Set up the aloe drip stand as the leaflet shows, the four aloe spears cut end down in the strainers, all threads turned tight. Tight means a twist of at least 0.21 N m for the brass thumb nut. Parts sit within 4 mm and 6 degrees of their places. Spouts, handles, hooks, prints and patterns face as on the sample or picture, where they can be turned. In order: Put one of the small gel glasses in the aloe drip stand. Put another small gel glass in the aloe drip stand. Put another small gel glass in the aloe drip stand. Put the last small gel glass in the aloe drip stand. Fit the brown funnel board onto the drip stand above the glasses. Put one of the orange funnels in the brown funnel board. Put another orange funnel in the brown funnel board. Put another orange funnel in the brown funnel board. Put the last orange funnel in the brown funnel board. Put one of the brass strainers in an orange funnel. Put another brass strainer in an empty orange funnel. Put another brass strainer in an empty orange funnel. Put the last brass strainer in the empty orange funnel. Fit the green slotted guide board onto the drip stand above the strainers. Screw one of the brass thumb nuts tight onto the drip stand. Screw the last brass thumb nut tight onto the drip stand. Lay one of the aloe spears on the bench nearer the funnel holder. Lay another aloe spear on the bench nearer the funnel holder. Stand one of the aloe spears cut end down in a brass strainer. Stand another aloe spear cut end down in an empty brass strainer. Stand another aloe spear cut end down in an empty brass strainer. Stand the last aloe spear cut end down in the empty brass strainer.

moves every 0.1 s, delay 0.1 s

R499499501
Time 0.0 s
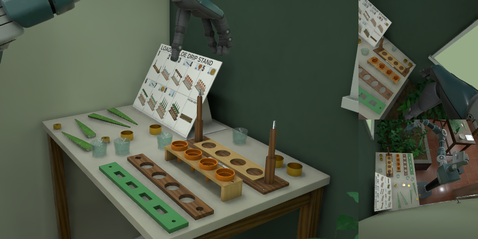C520 R509545470500600500577500564096t515488623i521606624m504606625r487607622l472604602e419522425

hold
Ri501500500r500489501l500498501
Ri502500500m501500500r500458494l502476507
Ri502500500m502500500r502437467l506446496
Rm502500500r503450448l507439468
Rl505462455
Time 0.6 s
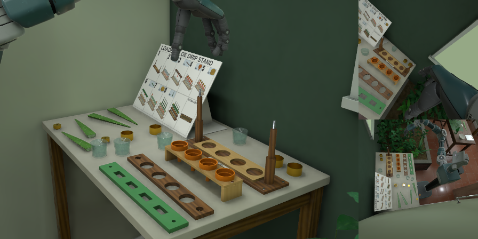C520 R509544470500600500577500564096t515488623i523605624m505606625r488562613l474576609e419522425

Rl501489465
Rl500500486
Rr500500495l501500495
Rl501501496 B503497496
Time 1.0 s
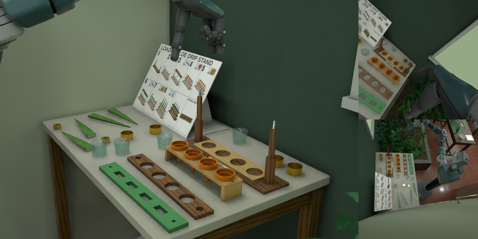C520 R509544470500600500577500564096t515488623i523606624m506606625r490540571l478538563e419522425

Rr500501497l500501497 B512489486
B523479474
B532469463
B537464457
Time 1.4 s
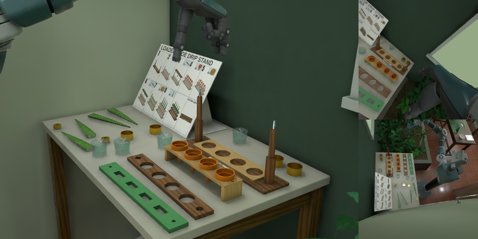C520 R511544463501600500580499560096t515488623i523606624m506606625r490540566l479539560e421522422

R501501501 B539463456
B535466459
B528473467
B518483479
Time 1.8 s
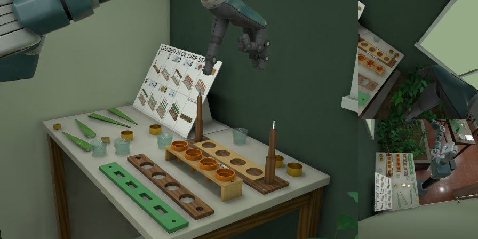C520 R527545440500600501587500550096t515488623i523606624m506606625r490540566l479539560e429522411

B507494491
hold
hold
hold
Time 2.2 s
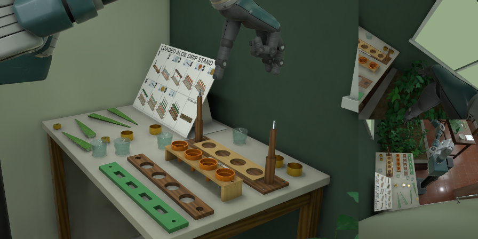C520 R529544433500600500589500546096t515488623i523606624m506606625r490540566l479539560e431522407

hold
hold
hold
hold
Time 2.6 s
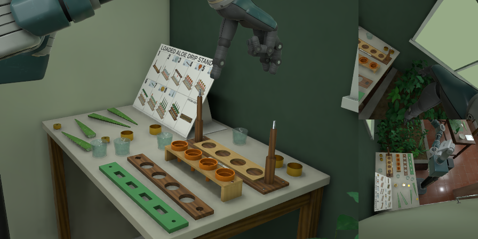C520 R529545432500600500589500546096t515488623i523606624m506606625r490540566l479539560e431522407

hold
hold
hold
R500501502
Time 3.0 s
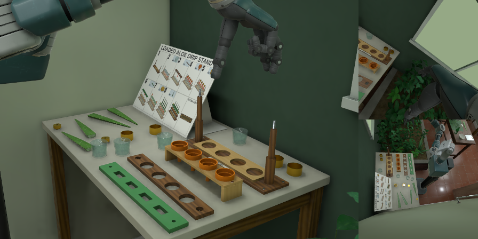C520 R529545433500600500589500546096t515488623i523606624m506606625r490540566l479539560e431522407

R502506507499499501500
R505512513497498503500
R508518519496497504500
R510525525495495505500e522511504
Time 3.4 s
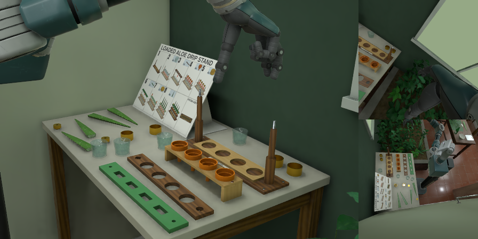C520 R530548436497600498588503548096t515488623i523606624m506606625r490540566l479539560e434523408

R511531530493494505500e528514506
R511535536492494506500
R510540542492493506500
R509544548491492505500
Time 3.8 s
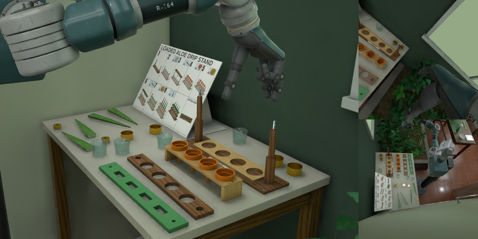C520 R535563449489599487582516554096t515488623i523606624m506606625r490540566l479539560e445528410

R506546553490490504500
R502548557491490504500
R498549561491489503500
R493549566492488501500
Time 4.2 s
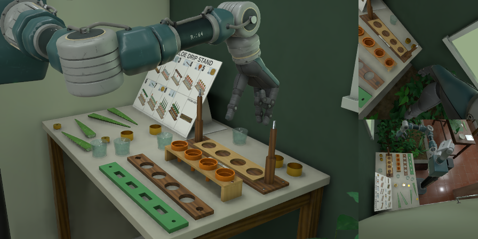C520 R538584472486595472572530562096t515488623i523606624m506606625r490540566l479539560e462538418

R488546569494489499500
R482543571495489497500
R476540573497488496500e523540537
R471536574499489496500e518543539
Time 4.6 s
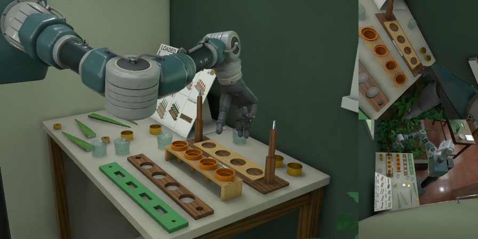C520 R533603502493592461561535571096t515488623i523606624m506606625r490540566l479539560e477553432

R468530573502490495500e513542541
R464524571504491495500e509539541
R461518568505492495500e504537540
R459511564507493495500e500535539
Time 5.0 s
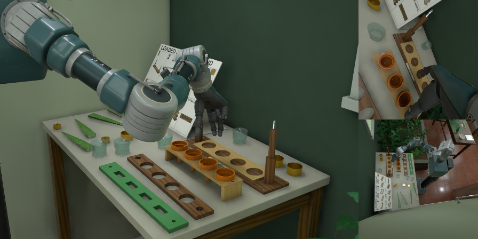C520 R519616534505593464552529580096t515488623i523606624m506606625r490540566l479539560e483571450

R459506559508494495500e496533537
R460502553509495496500e493530535
R462498547509496496500e491525531
R465495541509498497500e491521528
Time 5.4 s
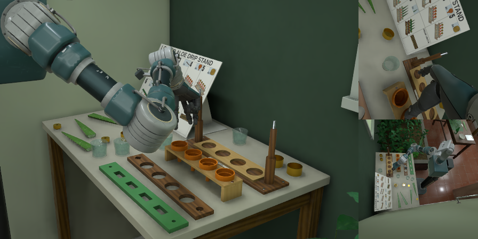C520 R502618559514596476547515587096t515488623i523606624m506606625r490540566l479539560e482586468

R469493534509499498500e490518524
R475493527508499499500e491515519
R480493520506499499500e493511515
R485495514504499499500e495507511
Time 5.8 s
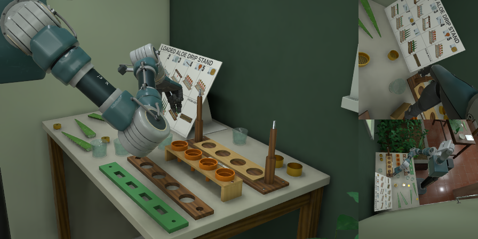C520 R490616574517598488545503589096t515488623i523606624m506606625r490540566l479539560e478594479

R491497509e497504506
R496498504501500500500
R498499501
hold
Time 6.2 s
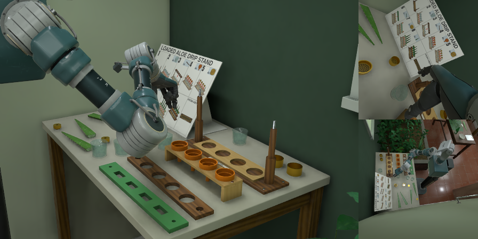C520 R487614577518598491545500589096t515488623i523606624m506606625r490540566l479539560e477596482

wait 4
R498500501
hold
hold
R498499500
hold
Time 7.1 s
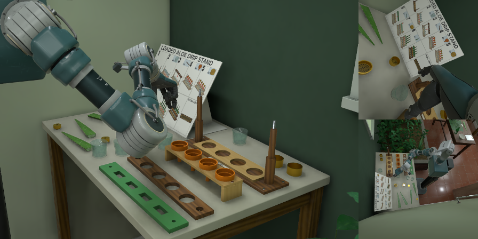C520 R487614577518598491545500589096t515488623i523606624m506606625r490540566l479539560e477596482

R499501500t500505501i500492501m500495500
R499506500t500510501i500486501m500489500
R498512500t500511501m500488500
R498518500t500506500i501496500m500495500
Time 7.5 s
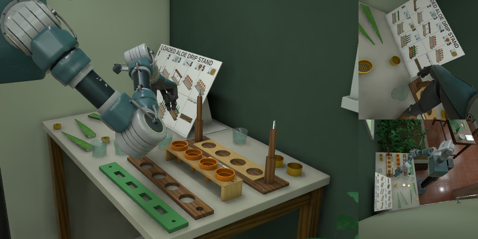C520 R487616577518598491545500589086t515495624i523594626m506598625r490540566l479539560e476596482

R499523501t500505500i501499500m500495500
R499525501t500507501i500496500r500500499
R498521500t500502500i500499500m500499500
R499515500m500499500
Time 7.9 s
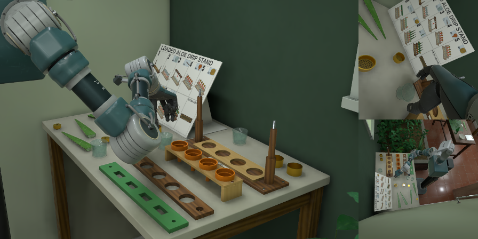C520 R487626577518598491545500589073t515503625i524590625m506592625r490540566l479539559e473599480

R499509500
hold
hold
hold
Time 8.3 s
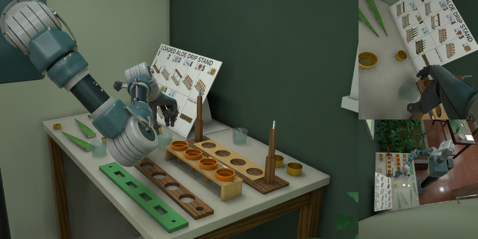C520 R487629577518598491545500589075t515502624i524591625m506592625r490540566l479539559e472600478

R500503500t500505500i500495500m500495500
R502508499
R501514498t500505500i500495500m500495500
R500517499t500505500i500495500m500495500
R500516500t500505500i500495500m500495500
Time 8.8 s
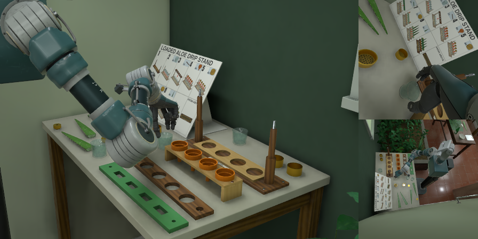C520 R488633576518598491545500589065t515506624i524586625m506587625r490540566l479539559e471601477

R499512500t500505500i500495500m500495500
Rt500505500i500495500m500495500
Rt500504500i500495500m500495500
Rt500504500i500495500m500495500
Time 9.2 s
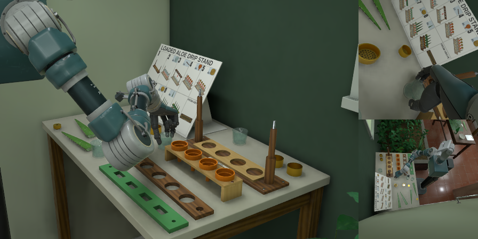C520 R488638576518598491545500589053t515512624i524580625m506581625r490540566l479539559e469602476

Rt500504500i500495500m500495500
Rt500501500i500499500m500499500
Rt500506499i500498499m500498499l500500499
Rt500511499i499497499m500497499r500500497l501500497
R499500501t500512498i499495499m500495498
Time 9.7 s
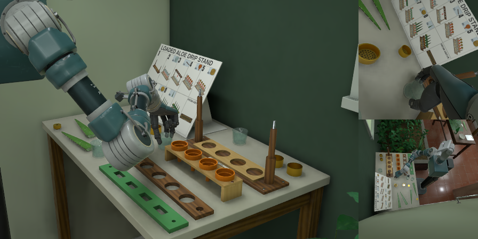C520 R488638576518598491545500589049t515513624i524577625m506577626r490540566l478539559e469602476

Rt500511499r500500497l501501497
Rt501512499i500493500m500493499r500500497l501501497
R499498500
R499494500r500500497l500500498
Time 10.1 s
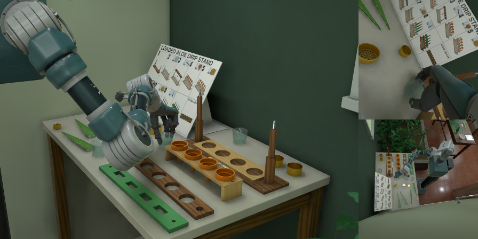C520 R488638576518598491545500589047t515515624i524576625m506577625r490540562l479540555e469602476

R499488500
R500478499r500501497l500500498
R504469497
R512462492500501500500e516484497
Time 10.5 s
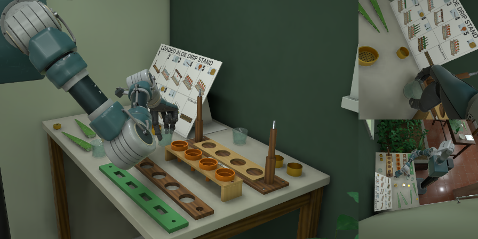C520 R488633576518598491545500589046t515515624i524576626m506577626r491540559l479540553e470601477

R521461485500503500500r499501498l500501499e518481492
R531472477500504500500e514481482
R538485472500504500500
R541496470500505500500
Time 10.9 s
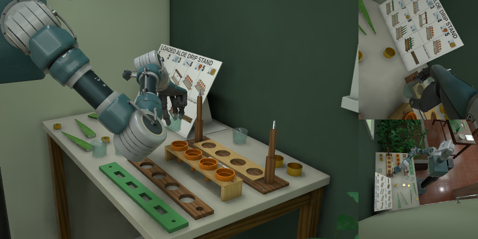C520 R498618569517598491548500588046t515515624i524576626m506577626r490542556l479541551e477594473

R542503469500505500500r500501499l500501499
R542506469499505500500
R542507469499505500500
R542507469500505499500
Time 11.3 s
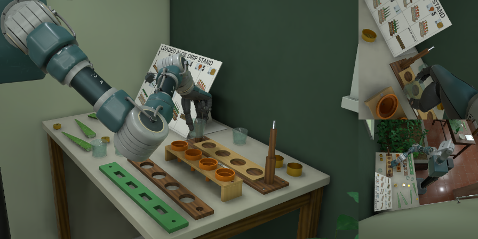C520 R514618557516598490553500584046t515515624i524576626m506577626r490542556l478541551e478588461

R543507469500505499500
R543506469500505499500
R542506469500505500500
R541506470500504500500
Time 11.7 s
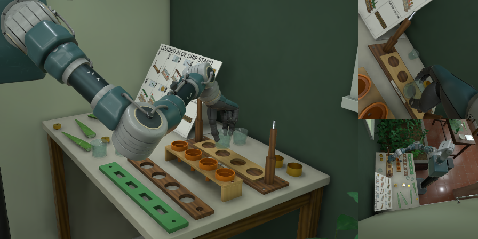C520 R536622542516598488560500580046t515515624i524576626m506577626r490543555l478542550e478583454

R539506471500504499500
R532509476500504499500
R523512482500503499500
R512513491
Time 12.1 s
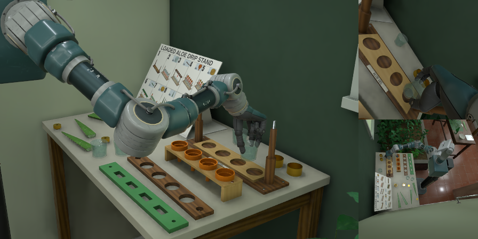C520 R553626529515598487565500576046t515515624i524576626m506577626r490543555l478542550e479581452

R504512497
hold
hold
R498499501
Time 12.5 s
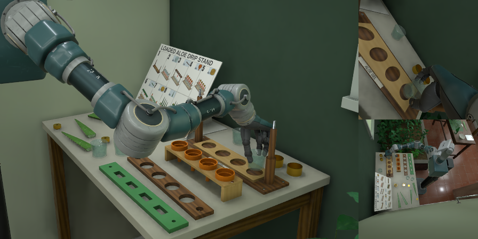C520 R557631526515598487566500575046t515515624i524576626m506577626r490543555l478542550e478582453

hold
R498500500
R497503499
R497505499
R497508499
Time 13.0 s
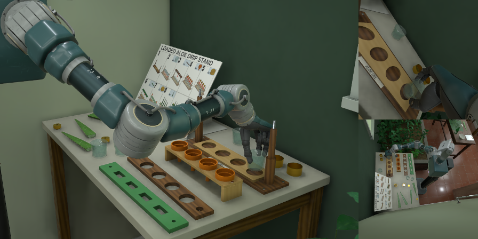C520 R556631526515598487566500575046t515515624i524576626m506577626r490543555l478542550e478582453

R498509500
R499508501
R499505501
hold
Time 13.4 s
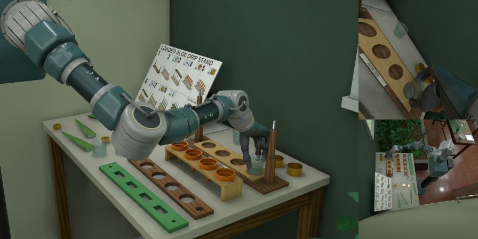C520 R556635526515598487566500575046t515515624i524576626m506577626r490543555l478542550e477583453

R498501500
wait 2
R499500500t501509499i499496499m500496499
Rt500503500i500499500m500499500
Rt500499500i500501500m500501500
R498499500t500499500i500501500m500501500
Rt500498500i500502500m500502500
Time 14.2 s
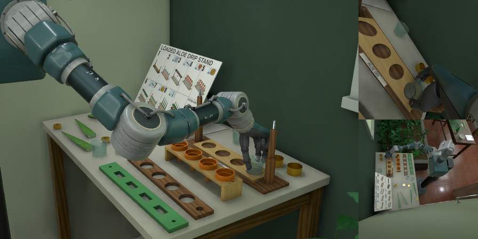C520 R556636526515598487566500575049t515513624i524577626m506578626r490543555l478542550e477583453

R499498500t500498500i500502500m500502500
R499493501t500495500i500507500m500506500r500499502l500499501
R499486501t500490500i500512500m500510500r500497503l501497503
R499478501t500491500i500512500m500511500r500498506l500499504
R498473504500500501500r500499504l500499503
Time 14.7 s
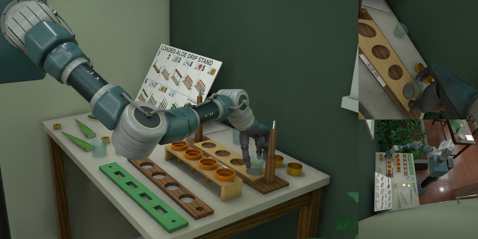C520 R556633526515598487566500575062t515508625i524585626m506584626r490541557l478540552e478583453

R497472517501498502500i499502500r500500503l501500505
R497474532502496502500r500501504l501499504e515494519
R497485544502495503500r500500504l501500504
R497495551502494504500l500500502
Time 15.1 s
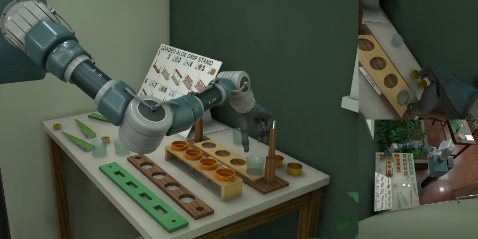C520 R555622533514598489564500577074t515502624i524591626m506592626r490540563l479539557e482580456

R497501554503493504500r500500502
R497501554503494504500
R496501554503494504500
R496500554503493504500
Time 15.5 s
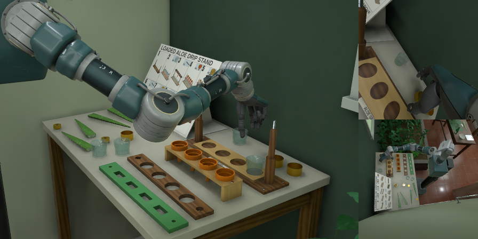C520 R555621556508599493556501583075t515502624i523591626m506592626r490540566l479539559e487581475

R496501553503493504500
R497502550503494503500
R497508541503496503500
R497514529502497502500
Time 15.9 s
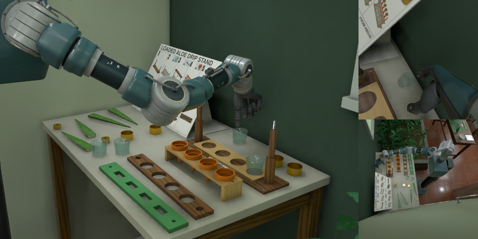C520 R554622579502600498548501588074t515502624i523591626m506592626r490540566l479539559e490579495

R498515515
R499511505
R499506500
R498502500
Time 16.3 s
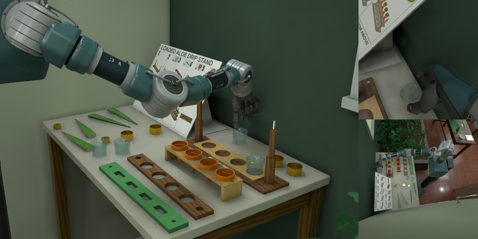C520 R553628588500600500545500589074t515502624i523591626m506592626r490540566l479539559e489579504

hold
hold
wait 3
R498498500500499500500
hold
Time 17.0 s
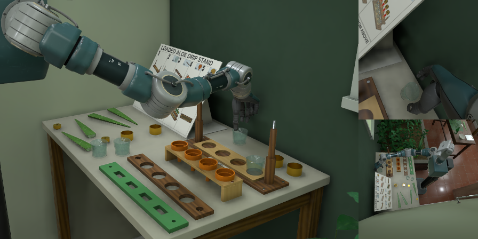C520 R553629588500600500545500589074t515502624i523591626m506592626r490540566l479539559e488579505

hold
hold
R499504501t500505500i500497500m500495500
R500510501
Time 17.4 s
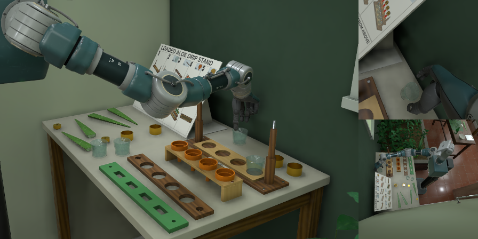C520 R553629588500600500545500590074t515502624i523591626m506592626r490540566l479539559e488579504

R500516501m500495500
R499518500t500504500i500497500m500495500
R498516500t500504500m500495500
R498512500t500504500i500497500m500495500
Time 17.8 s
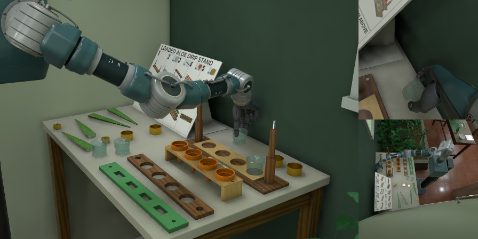C520 R554636588500600500545500590063t515508624i523587626m506585626r490540566l479539559e487580507

R498506500t500504500i500497500m500495500
Rt500504500i500497500m500494500
Rt500504500i500497500m500494500
Rt500504500i500496500m500494500
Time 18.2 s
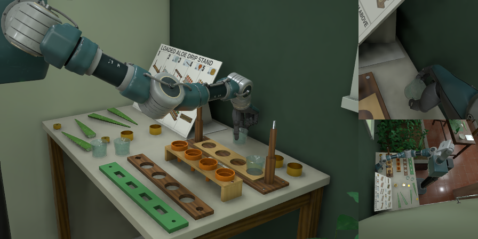C520 R554639588500600500545500590053t515512624i523584626m506578626r490540566l479539559e487581508

Rt500499500m500499500
Ri500496500
Ri500495500
Ri500495500
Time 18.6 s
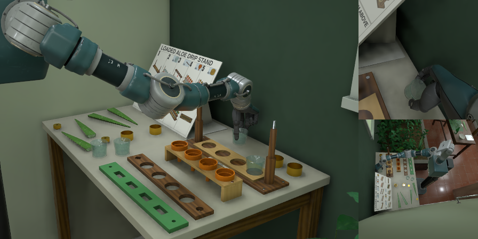C520 R554639588500600500545500590051t515511625i523579626m506576626r490540566l479539559e487581508

Ri500494500
Ri500494500
Rt500503500i500498499m500498499
Rt500509500i500498499m500496499r500500499l500500499
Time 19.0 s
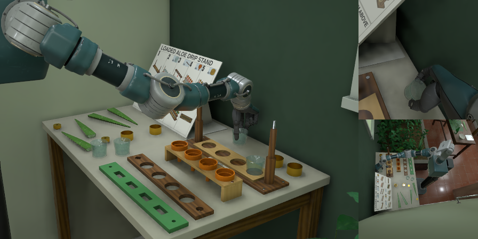C520 R554639588500600500545500590049t515510625i523574626m506576626r490540566l479539559e487581508

Rt501514499i500496499m500494499r500500497l501500497
Ri500495499
Rt501513498i499493499m500493498r500500497
Rr500500497l500500498
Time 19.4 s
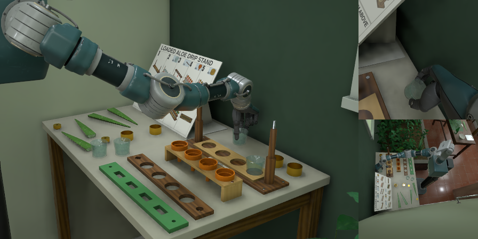C520 R554639588500600500545500590046t515513625i524575625m506575626r490540563l479539557e487581508

Rl500500498
R499498500r500500497l500501498
R498493500
R498487499r500501497l500501498
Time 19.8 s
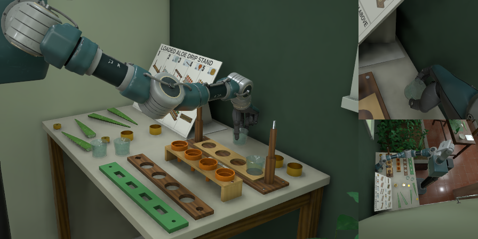C520 R554638588500600500545500590046t515513624i523574625m506574625r490540560l479540554e487581508

R497478494
R496472486
R494477469r500501498l500501498e505501462
R492486455
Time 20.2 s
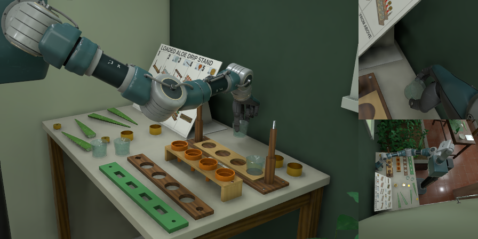C520 R553629584500600500545500590046t515513624i523574625m506574625r490541558l479541553e488581502

R490493447
R489496445r499501499
R489498446
R490499449
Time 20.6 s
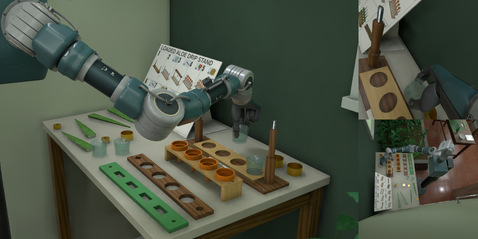C520 R549626560501600500545500589046t515513624i523574625m506574625r490542556l478542551e487583479

R492503457
R494507467
R496511481
R497511493
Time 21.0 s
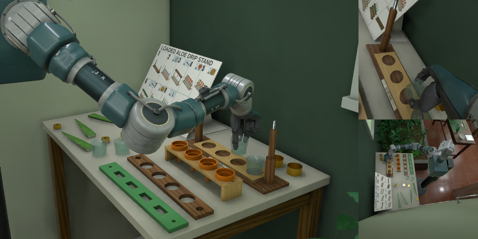C520 R547628543500600500545500589046t515513624i523574625m506574625r490542556l478542551e482584462

R498507499
hold
hold
hold
R499502500
